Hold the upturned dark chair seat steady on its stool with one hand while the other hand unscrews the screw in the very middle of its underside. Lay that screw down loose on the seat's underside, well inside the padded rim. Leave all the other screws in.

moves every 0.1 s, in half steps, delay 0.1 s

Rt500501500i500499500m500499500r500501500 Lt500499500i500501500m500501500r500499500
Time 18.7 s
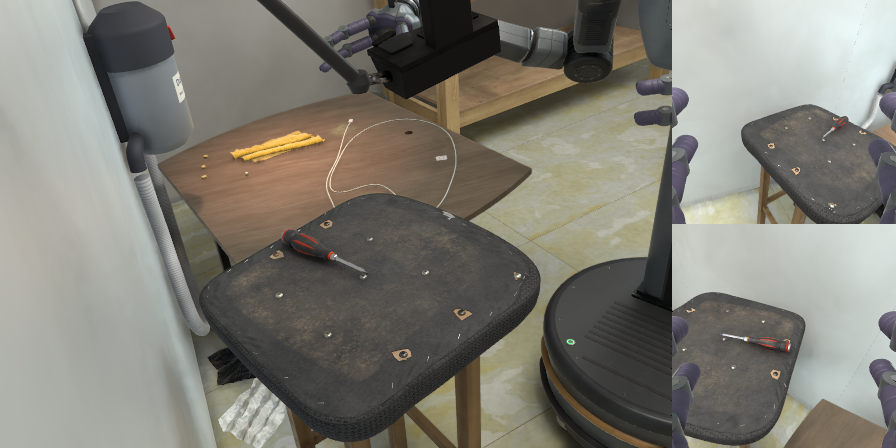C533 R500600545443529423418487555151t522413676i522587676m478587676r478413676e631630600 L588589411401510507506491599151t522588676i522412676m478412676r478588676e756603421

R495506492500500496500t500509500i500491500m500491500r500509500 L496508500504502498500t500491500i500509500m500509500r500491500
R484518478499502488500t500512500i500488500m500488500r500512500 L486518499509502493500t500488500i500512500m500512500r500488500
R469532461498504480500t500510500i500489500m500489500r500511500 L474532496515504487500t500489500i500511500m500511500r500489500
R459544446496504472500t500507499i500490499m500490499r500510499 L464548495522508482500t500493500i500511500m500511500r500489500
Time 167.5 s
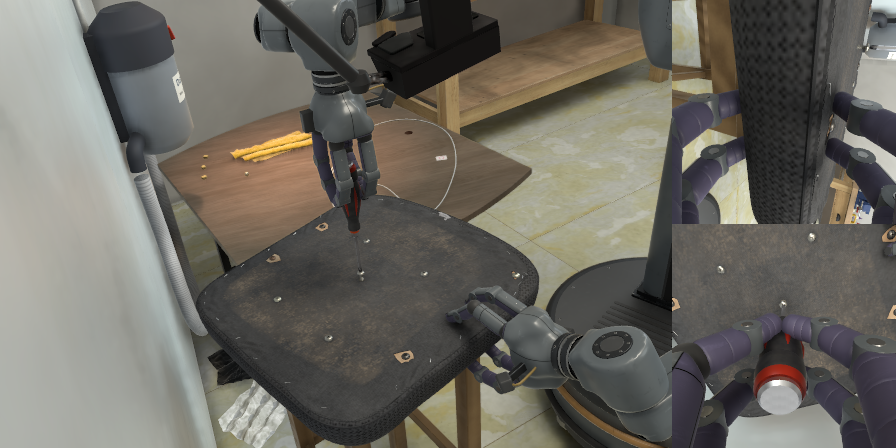C533 R489623461500600500529500404000t523490675i522508674m478507674r478491674e527571559 L532676429445542573475409533063t522546675i522463675m478464674r478546675e665623414

R500504500500546500500
R500502500500466500500 Li500542484m500543481
R500504502500416500500
R500504502500400500500
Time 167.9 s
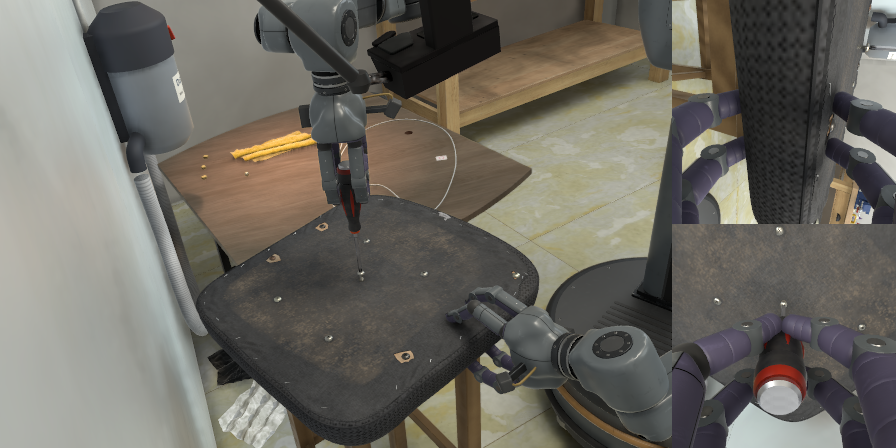C533 R489623461500600500500500400000t523490675i522508674m478507674r478490674e527572559 L532676429445542573475409533063t522546675i522463675m478464674r478546675e665623414

R500504500500398500500
R500504500500400500500
R500504500500400500500e498490500
R500504500500398500500
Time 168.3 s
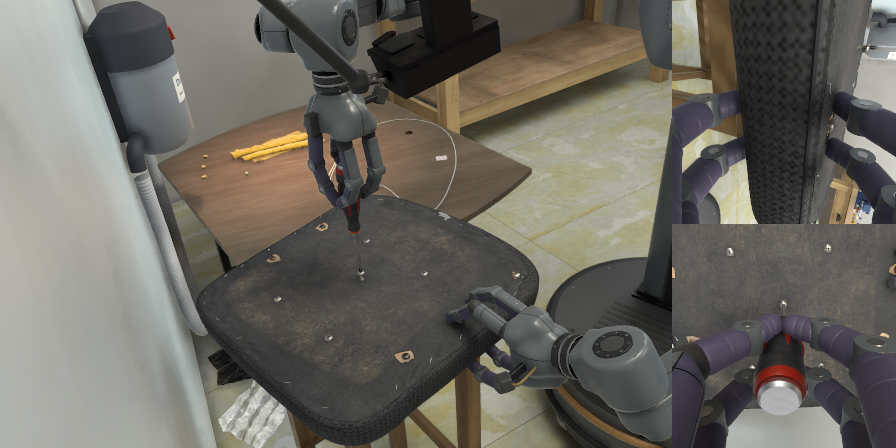C533 R489623461500600500569500427000t523490675i522508674m478507674r478491674e527571559 L532676429445542573474409533063t522546675i522463675m478464674r478546675e665623414

R500504500500398500500
R500504500500400500500
R500504500500400500500
R500504500500400500500
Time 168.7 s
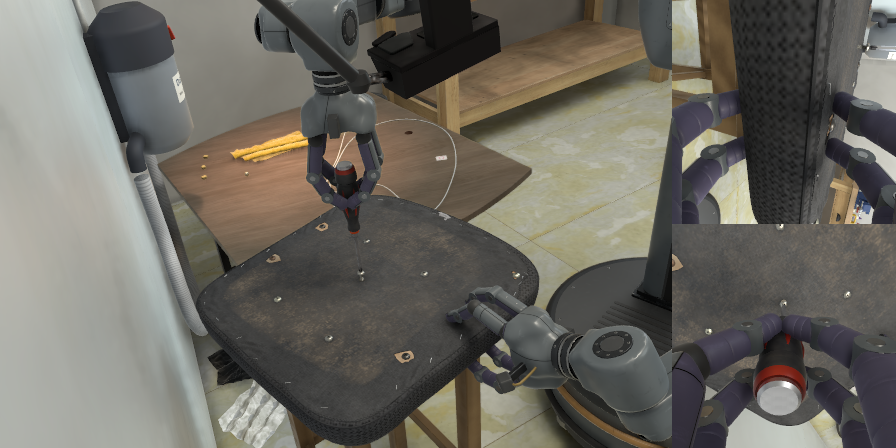C533 R489623461500600500600500495000t523490675i522508674m478507674r478490674e527570560 L532676429445542573474409533063t522546675i522463675m478464674r478546675e665623414

R500504500500400500500
R500504500500398500500
R500504500500398500500
R500504500500400500500
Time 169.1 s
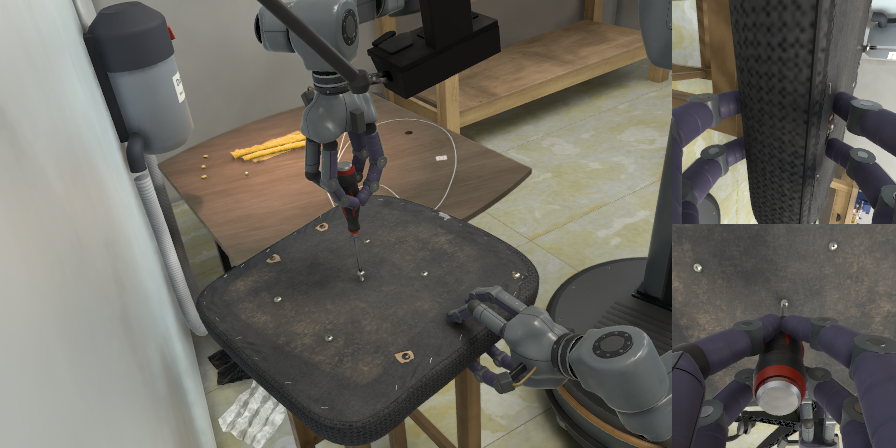C533 R489623461500600500576500565000t523490675i522508674m478507674r478490674e527569560 L532676429445542573474409533063t522546675i522463675m478464674r478546675e665623414

R500504500500400500500
R500504500500400500500
R498504502500400500500
R498504502500398500500
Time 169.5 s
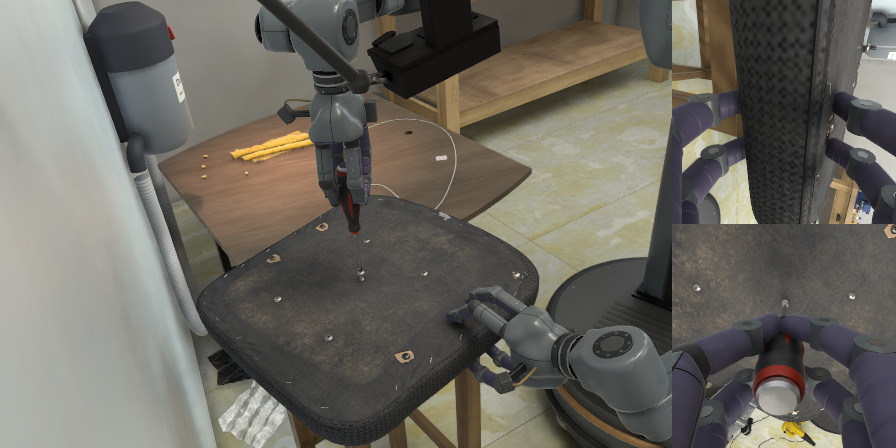C533 R489623461500600500511500599000t523490675i522508674m478506674r478490674e527569560 L532676429445542573474409533063t522546675i522463675m478464674r478546675e665623414

R500504502502398500500
R500504500502400500500
R500504500500400498500
R500504502500400498500
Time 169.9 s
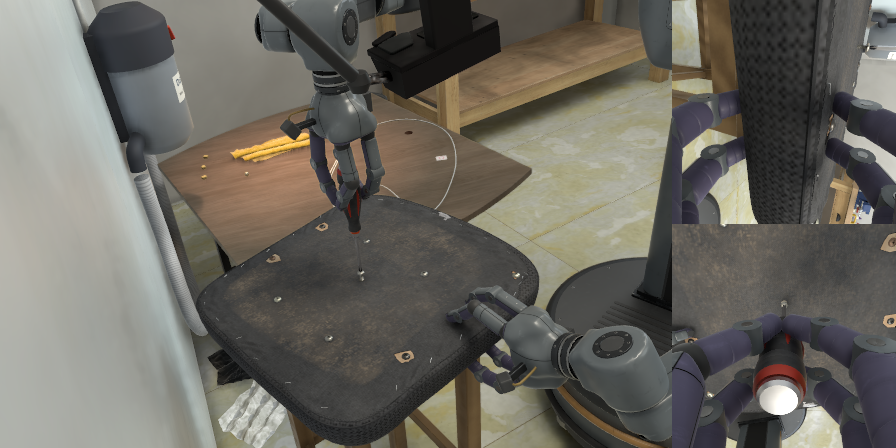C533 R489623461500600500439500579000t523490675i522508674m478506674r478491674e527568560 L532676429445542573474409533063t522546675i522463675m478464674r478546675e665623414

R500504502500400500500e500492504
R500504500500398500500
R500504500500398500500
R500504500500400500500
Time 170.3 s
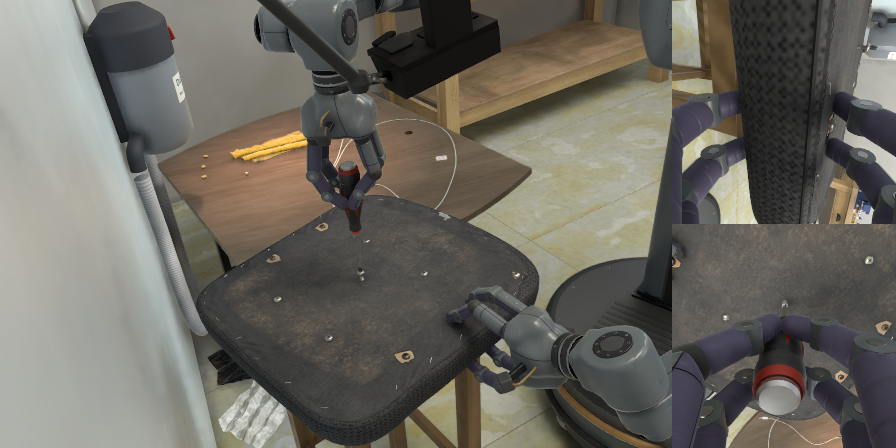C533 R489623461500600500401500516000t523490675i522508674m478506674r478491674e527567560 L532676429445542573474409533063t522546675i522463675m478464674r478546675e665623414

R498504500500400500500
R498504500500400500500
R500504500500402500500
R500504502500432500500
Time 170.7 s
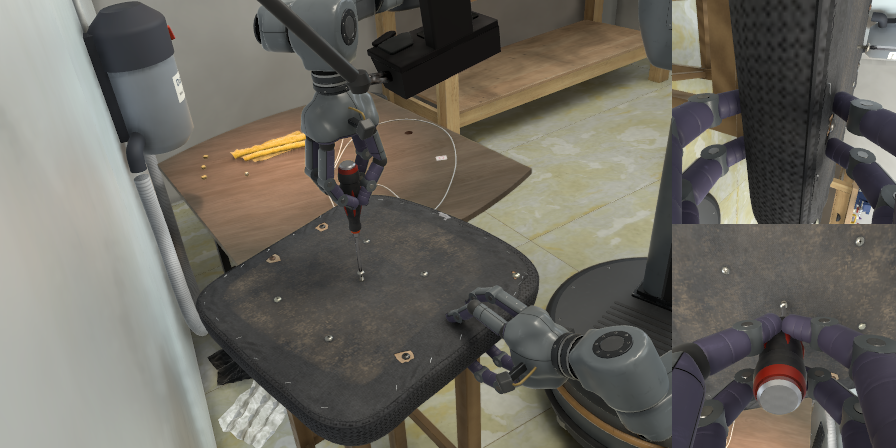C533 R489623461500600500417500444000t523490675i522508674m478506674r478491674e527567560 L532676429445542573474409533063t522546675i522463675m478464674r478546675e665623414

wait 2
R500504500
hold
R500502500
R500498500500502500500
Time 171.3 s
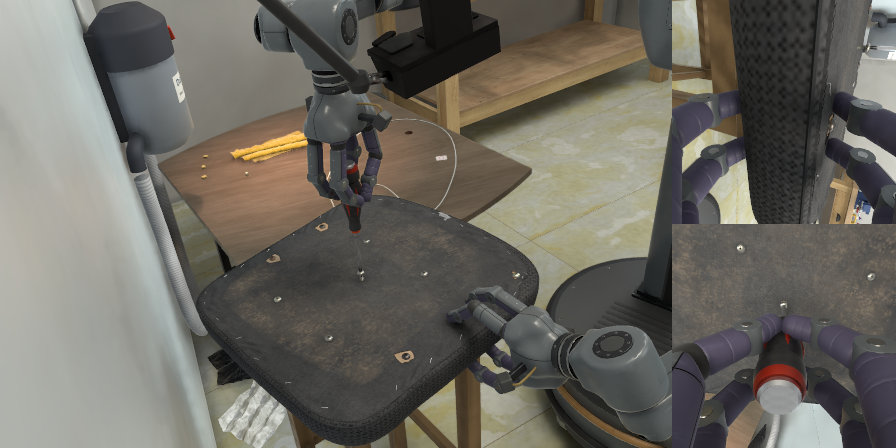C533 R489623461500600500438500422000t523490675i522508674m478506674r478491674e527567560 L532676429445542573474409533063t522546675i522463675m478464674r478546675e665623414

R500498500500532500500
R500498500500574500500
R500498500500596500500
R500498500500600500500
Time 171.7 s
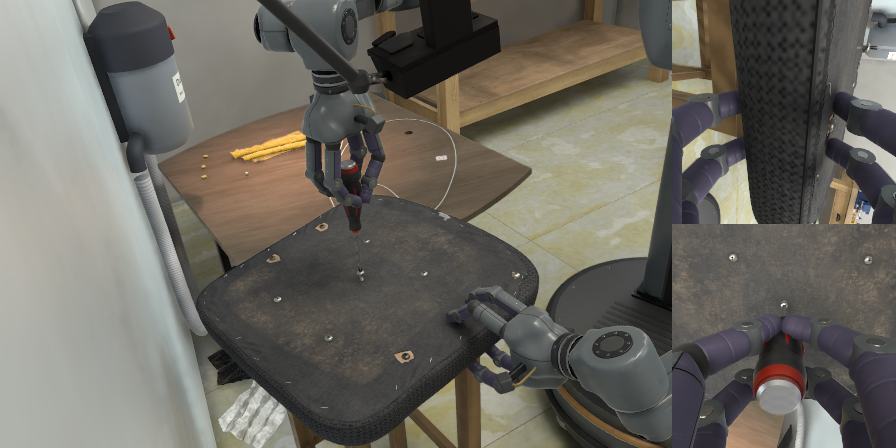C533 R489623461500600500419500441000t523490675i522508674m478507674r478491674e527567560 L532676429445542573474409533063t522546675i522463675m478464674r478546675e665623414

R500498500500598500500
R500500500500598500500e500494502
R500500500500600500500
R500498500500600500500
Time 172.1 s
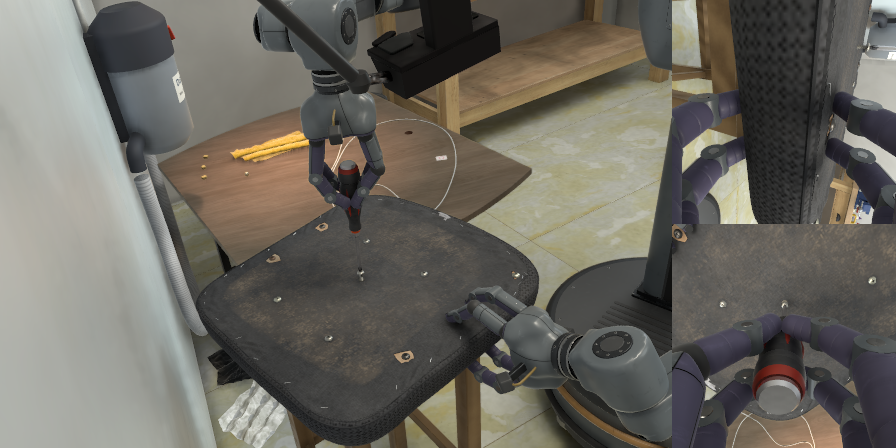C533 R489623461500600500401500513000t523490675i522508674m478507674r478491674e527567560 L532676429445542573474409533063t522546675i522463675m478464674r478546675e665623414

R500500500500600500500
R500500500500600500500
R500498500500598500500
R500498500500598500500
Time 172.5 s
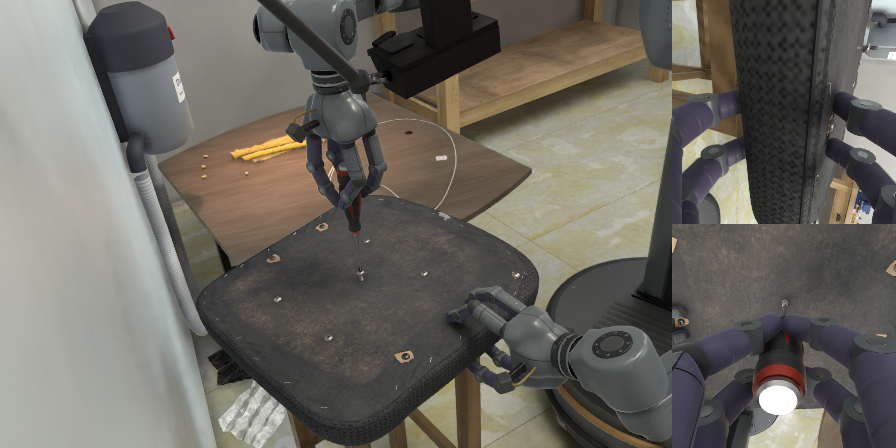C533 R489623461500600500437500578000t523490675i522508674m478507674r478491674e527567560 L532676429445542573474409533063t522546675i522463675m478464674r478546675e665623414

R500498500500600500500
R500500500500600500500
R500500500502600500500
R502500500502600500500
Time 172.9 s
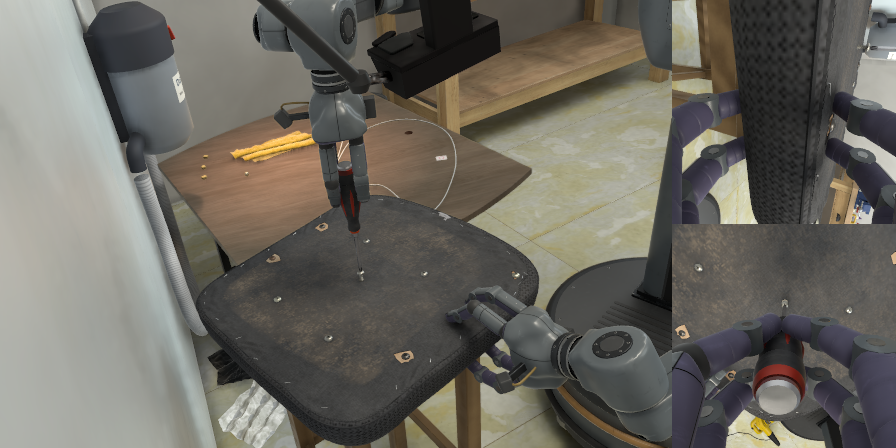C533 R489623461500600500508500600000t523490675i522508674m478507674r478491674e527568560 L532676429445542573474409533063t522546675i522463675m478464674r478546675e665623414

R502498500500598500500
R500498500500598500500
R500498500500600500500
R500500500500600500500
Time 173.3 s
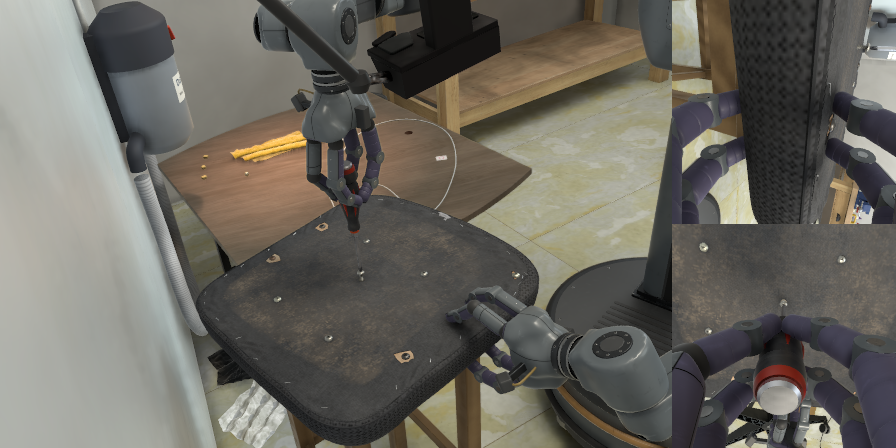C533 R489622462500600500574500567000t523490675i522508674m478507674r478491674e527569559 L532676429445542573474409533063t522546675i522463675m478464674r478546675e665623414

R500500500500600500500
R500500500500600500500
R500498500500600500500
R500498500500598500500e500494502
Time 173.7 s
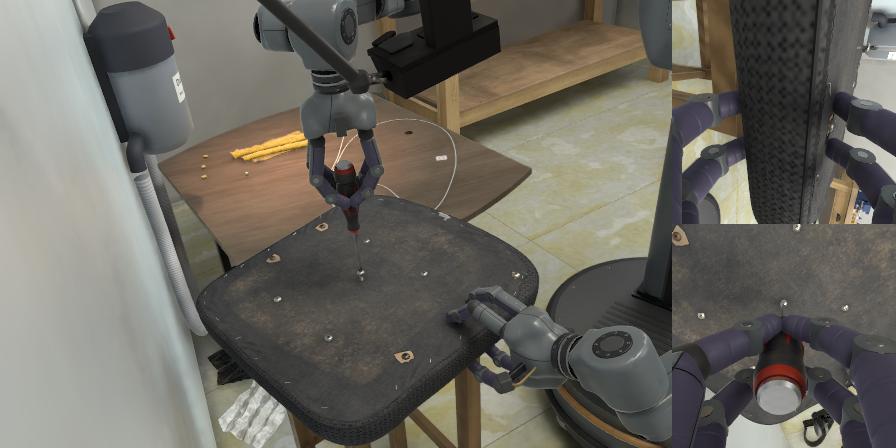C533 R489623461500600500600500497000t523490675i522508674m478507674r478491674e527570559 L532676429445542573474409533063t522546675i522463675m478464674r478546675e665623414

R500500500500598500500
R500498500500600500500
R502500500500600500500
R500500500500600500500
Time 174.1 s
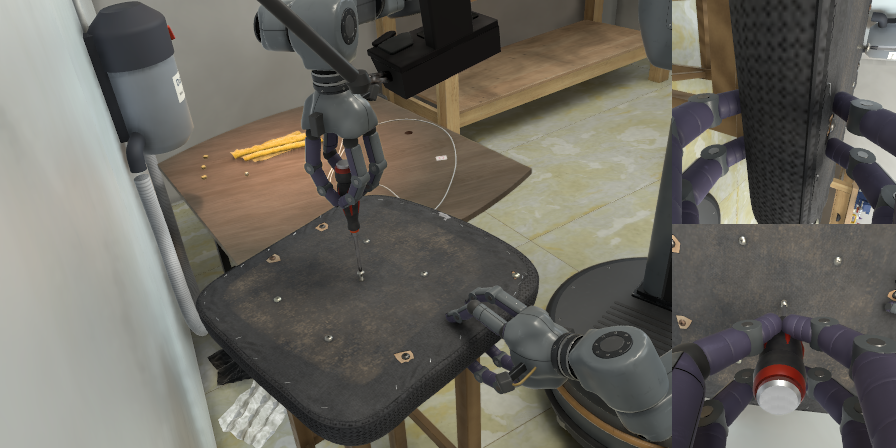C533 R489623462500600500571500429000t523490675i522508674m478507674r478491674e527570559 L532676429445542573474409533063t522546675i522463675m478464674r478546675e665623414

R500500500500600500500
R500500500500600500500
R500502500500584500500
R500502500500514500500
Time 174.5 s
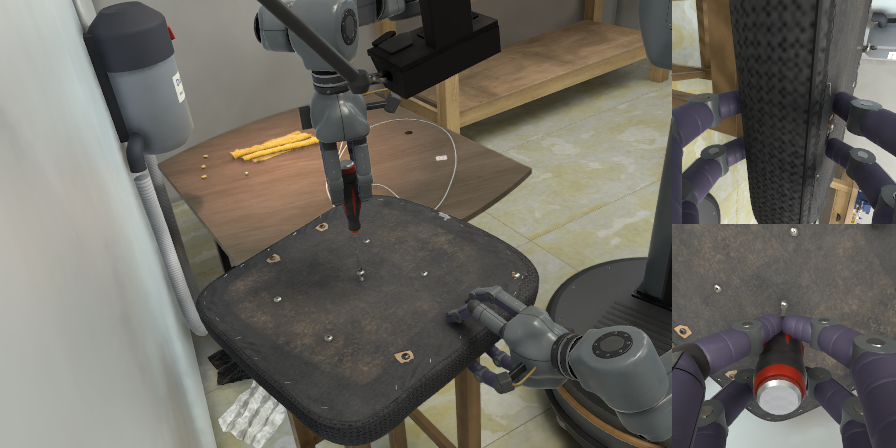C533 R489623461500600500502500400000t523490675i522508674m478507674r478491674e527571559 L532676429446542573474409533063t522546675i522463675m478464674r478546675e665623414

R500504500500440500500
R500504500500406500500
R500504500500400500500
R500504500500400500500
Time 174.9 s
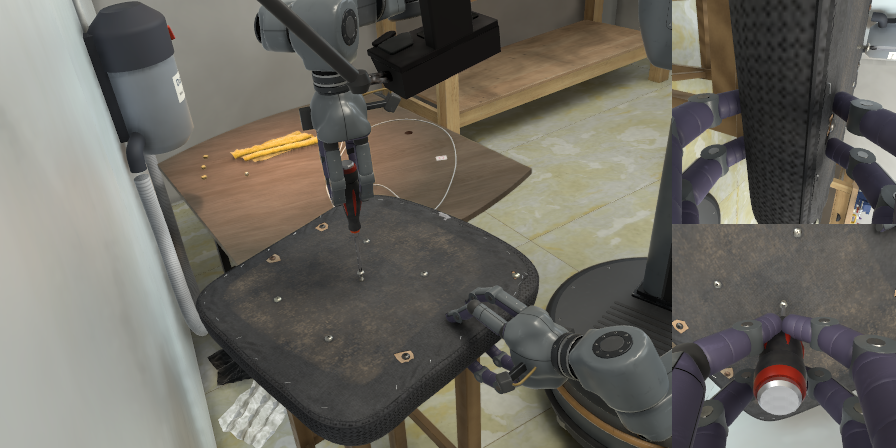C533 R489623461500600500527500404000t523490675i522508674m478507674r478491674e527571559 L532676429445542573474409533063t522546675i522463675m478464674r478546675e665623414

R500504502500400500500
R498504502500398500500
R498504500500398500500i500484492
R500504500500400500500
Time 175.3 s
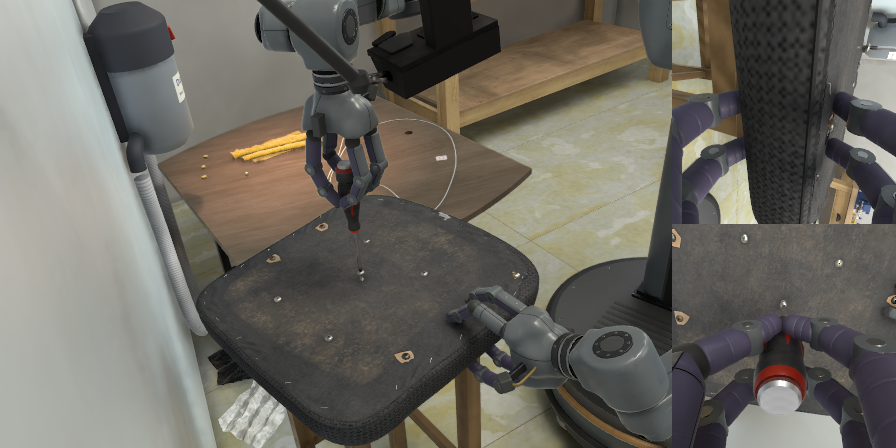C533 R489623461500600500586500448000t523490675i522508674m478507674r478491674e527570559 L532676429445542573474409533063t522546675i522463675m478464674r478546675e665623414

R500504500500400500500
R500504500500398500500
R500504500500398500500
R500504500500400500500
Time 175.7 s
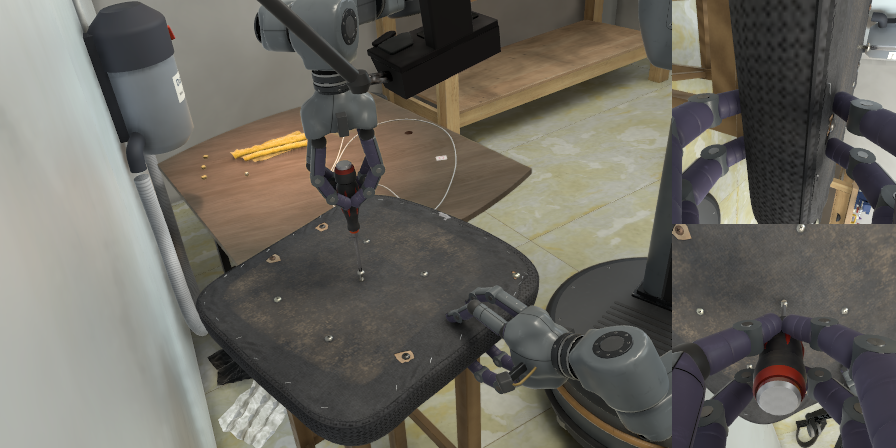C533 R489623461500600500598500521000t523490675i522508674m478506674r478490674e527570560 L532676429445542573474409533063t522546675i522463675m478464674r478546675e665623414

R500504500500400500500
R500504500500398500500
R500504500500398500500e498488500
R500504500500400500500
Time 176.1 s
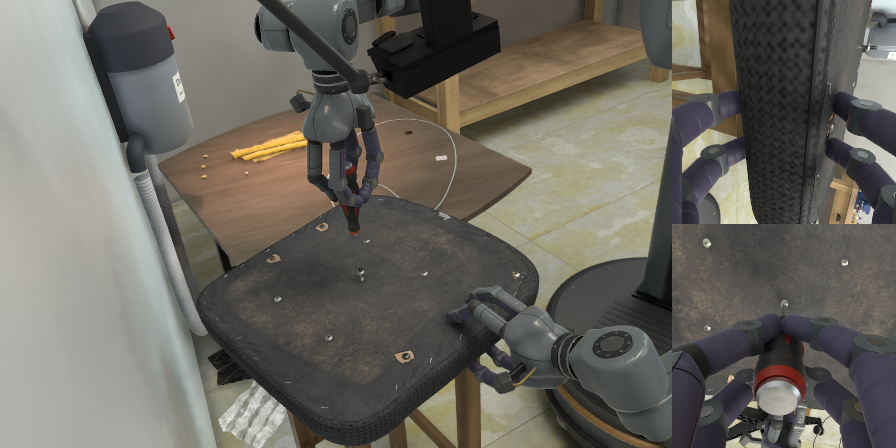C533 R489623461500600500556500583000t523490675i522508674m478506674r478490674e527569560 L532676429445542573474409533063t522546675i522463675m478464674r478546675e665623414

R500504502500400500500
R500504502500400498500
R498504500500398500500
R498504500500398500500
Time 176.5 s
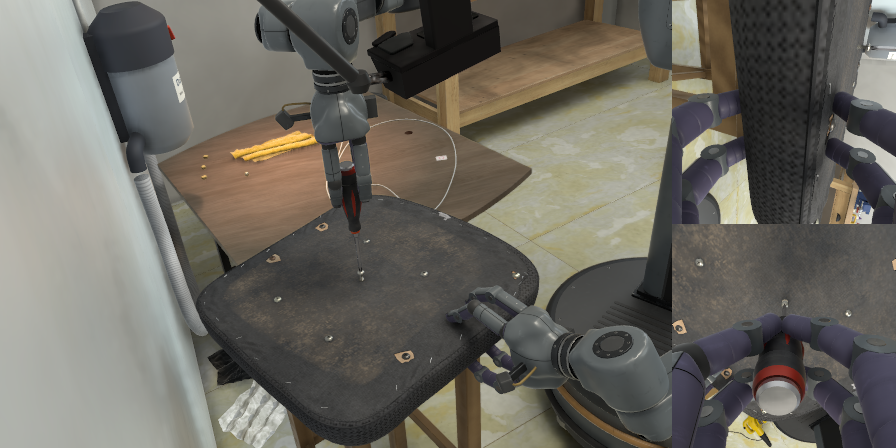C533 R489623461500600500484500599000t523490675i522508674m478506674r478490674e527568560 L532676429445542573474409533063t522546675i522463675m478464674r478546675e665623414

R500504502502400500500
R500504502500400500500
R500504500500400500500
R498504500500400500500
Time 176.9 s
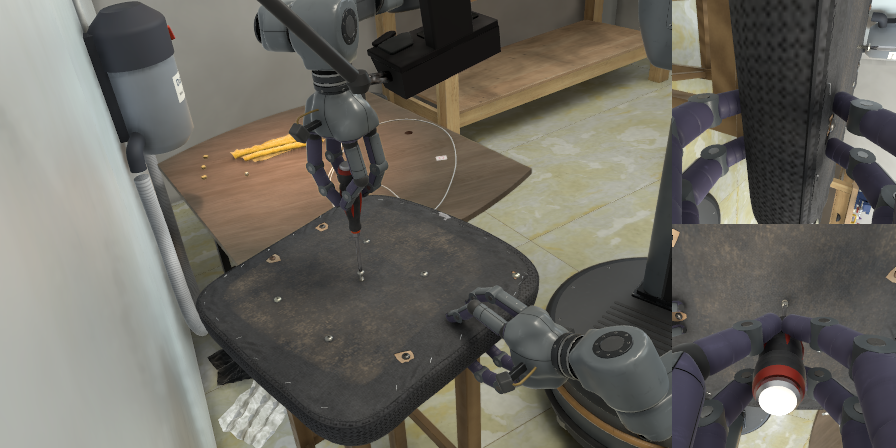C533 R489623461500600500420500560000t523490675i522508674m478506674r478490674e527567560 L532676429445542573474409533063t522546675i522463675m478464674r478546675e665623414

R498504500500400500500
R498504500500400500500
R500504502500400500500
R500504500500398500500
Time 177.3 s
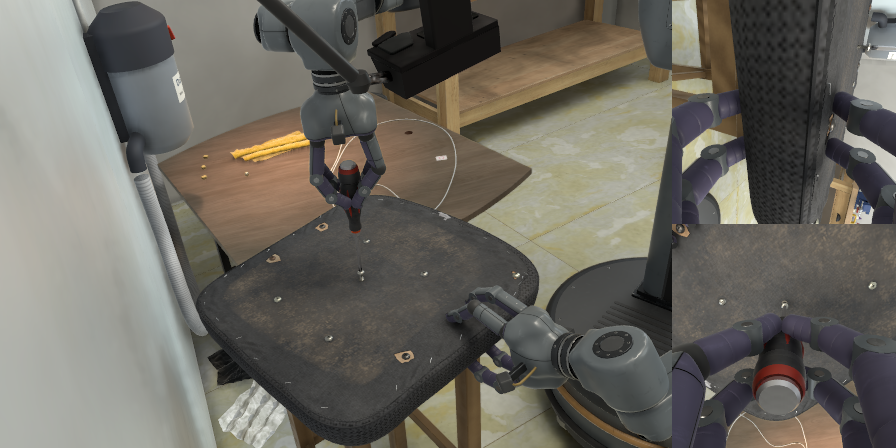C533 R489623461500600500401500489000t523490675i522508674m478506674r478490674e527567560 L532676429445542573474409533063t522546675i522463675m478464674r478546675e665623414

R498504500500398500500
R498504500500412500500
R500504500500450500500
hold
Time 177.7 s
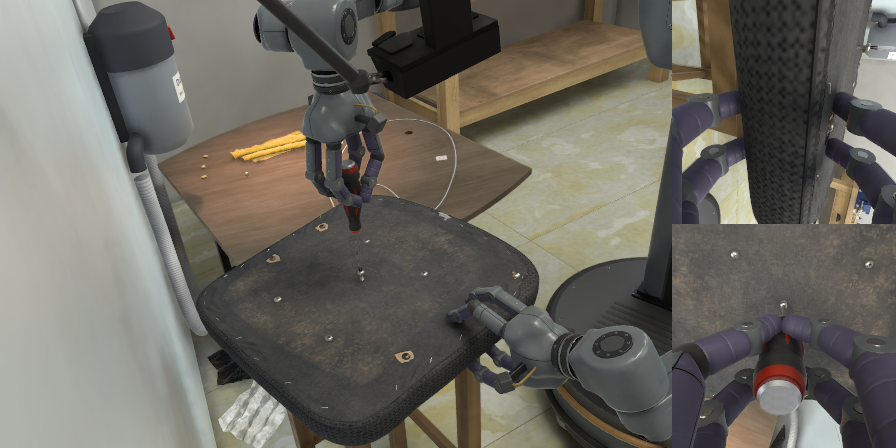C533 R489623461500600500433500426000t523490675i522508674m478506674r478490674e527567560 L532676429445542573474409533063t522546675i522463675m478464674r478546675e665623414

hold
R500500500
R500498500500506500500
R500498500500542500500
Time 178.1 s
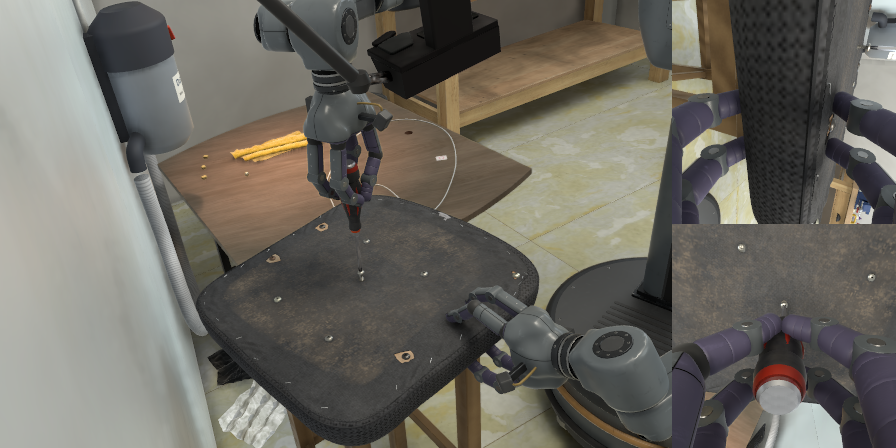C533 R489622461500600500438500421000t523490675i522508674m478506674r478490674e527567560 L532676429445542573474409533063t522546675i522463675m478464674r478546675e665623414

R500498500500580500500
R500498500500598500500e500494502
R500498500500600500500
R498498500498600500500
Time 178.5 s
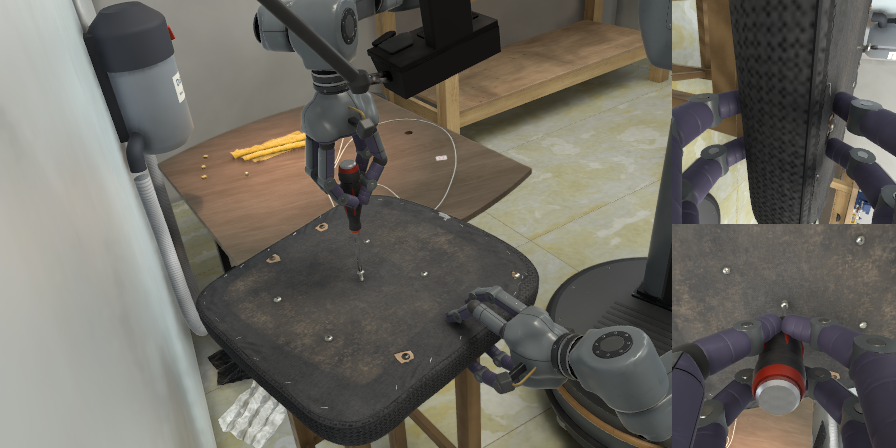C533 R489622461500600501408500461000t523490675i522508674m478507674r478491674e527566560 L532676429445542573474409533063t522546675i522463675m478464674r478546675e665623414

R500498500498600500500
R500500502500600500500
R500500500500598500500
R500500500500598500500
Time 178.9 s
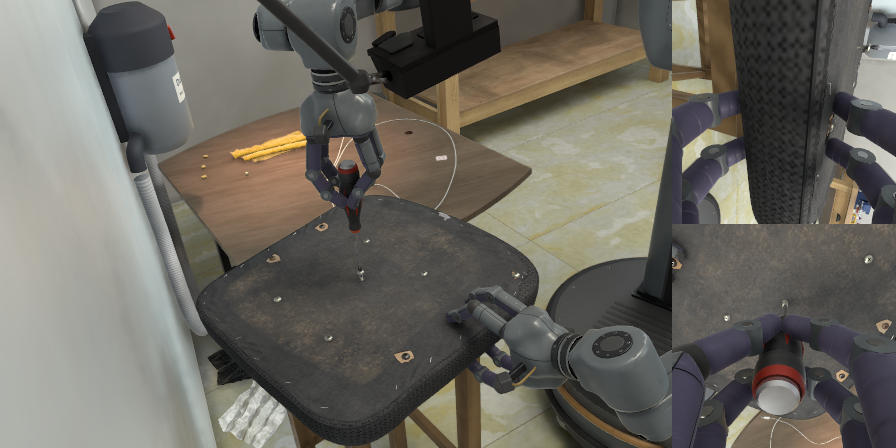C533 R489622461500600500406500535000t523490675i522508674m478507674r478491674e527567560 L532676429445542573474409533063t522546675i522463675m478464674r478546675e665623414

R500498500500600500500
R500498500500600500500
R500500500502600500500
R500500500502600500500
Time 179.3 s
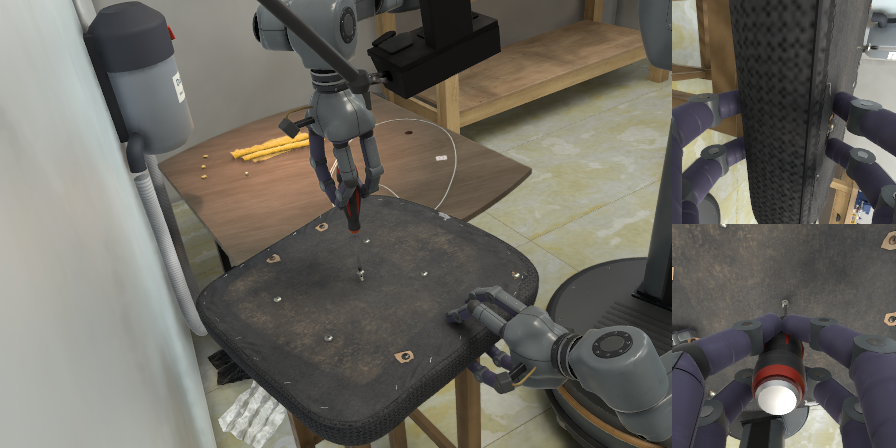C533 R489622461500600500456501590000t523490675i522508674m478507674r478490674e527568560 L532676429445542573474409533063t522546675i522463675m478464674r478546675e665623414

R500498500500600500500
R502498500500598500500
R502500500500598500500
R500500500500600500500t499509496r500518491
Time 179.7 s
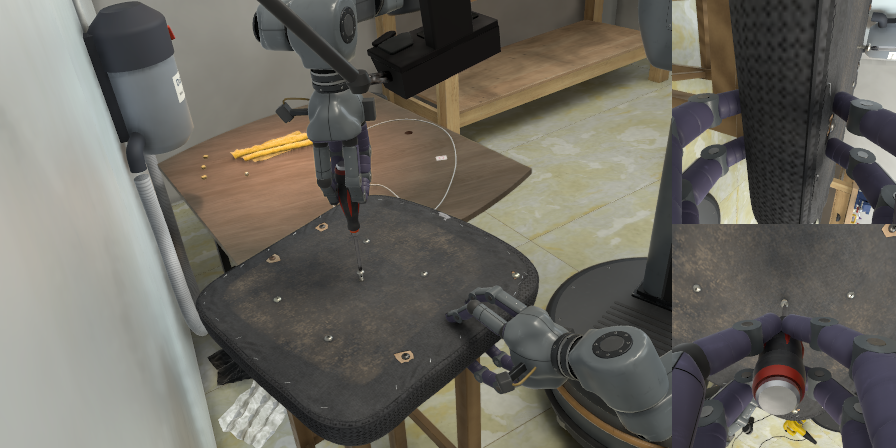C533 R489622461500600500530500595000t523490675i522508674m478507674r478491674e527569560 L532676429445542573474409533063t522546675i522463675m478464674r478546675e665623414

R500500500500600500500
R500498500500600500500
R500498500502600500500e500498498
R500500500500600500500
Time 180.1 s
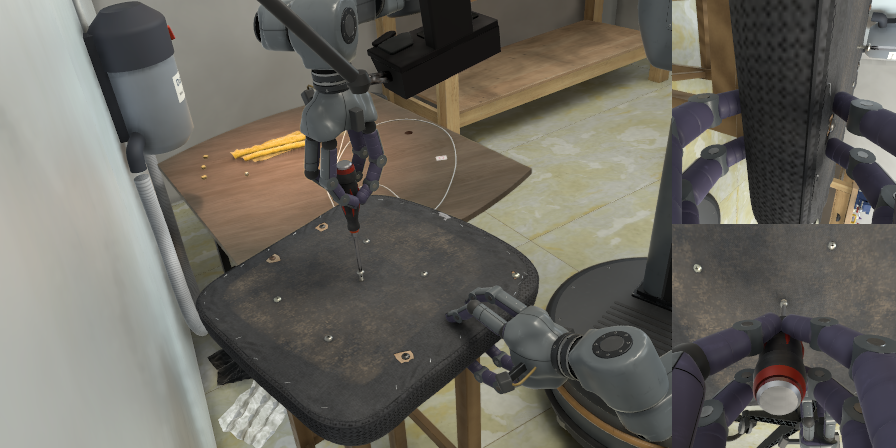C533 R489622461500600500588500548000t523490675i522508674m478507674r478491674e527570560 L532676429445542573474409533063t522546675i522463675m478464674r478546675e665623414

R500500500500600500500
R500500500500598500500
R500498500500598500500
R502498500500600498500
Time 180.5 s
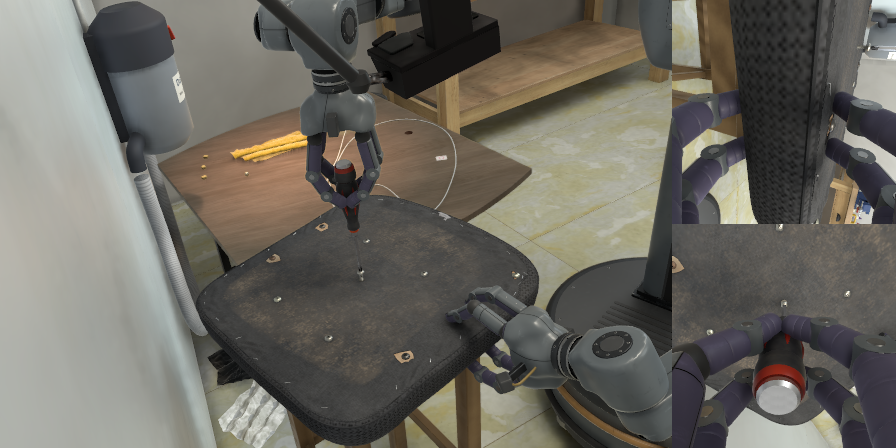C533 R489622461500600500597500475000t523490675i522508674m478507674r478491674e527570559 L532676429445542573474409533063t522546675i522463675m478464674r478546675e665623414

R502498500500600500500
R500500500500600500500
R500500500500600500500
R500500500500600500500e500500500
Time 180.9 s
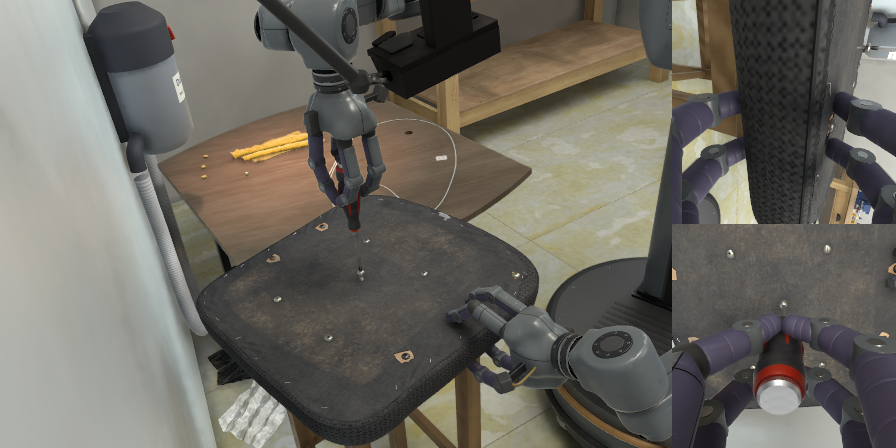C533 R489622461500600500544500410000t523490675i522508674m478507674r478491674e527571559 L532676429445542573474409533063t522546675i522463675m478464674r478546675e665623414

R500502500500600500500
R500502500500574500500
R500502500500498500500
R500504500500430500500
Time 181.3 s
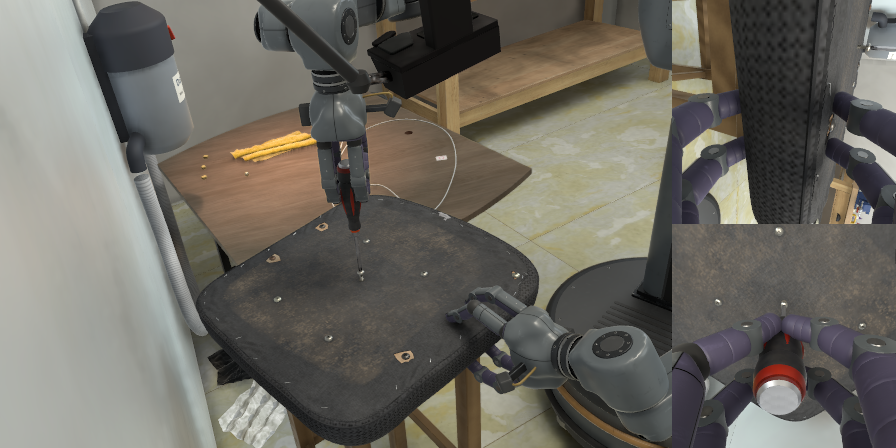C533 R489623461500600500487500401000t523490675i522508674m478507674r478491674e527571559 L532676429445542573474409533063t522546675i522463675m478464674r478546675e665623414

R500504500500404500500
R500504500500400498500
R500504502500398498500
R500502502500398500500
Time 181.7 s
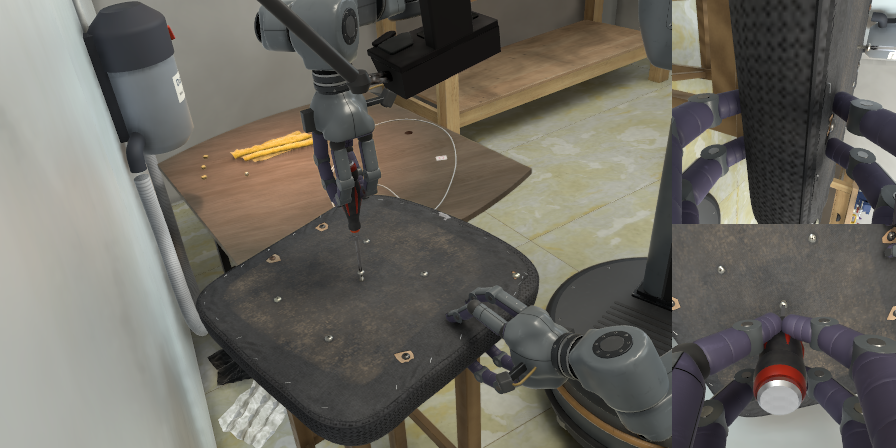C533 R489623461500600500547500412000t523490675i522508674m478506674r478491674e527571559 L532676429445542573474409533063t522546675i522463675m478464674r478546675e665623414

R500502500500400500500
R500504500500400500500
R500504500500400500500
R500502500500400500500
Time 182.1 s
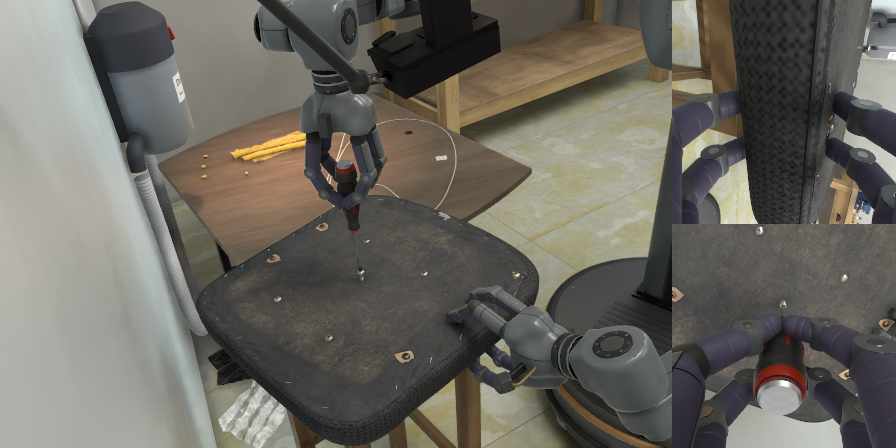C533 R489623461500600500595500469000t523490675i522508674m478506674r478491674e527570559 L532676429445542573474409533063t522546675i522463675m478464674r478546675e665623414

R498502500500400500500e500490504
R498504500500400498500
R500504500500400498500
R500502500500400500500
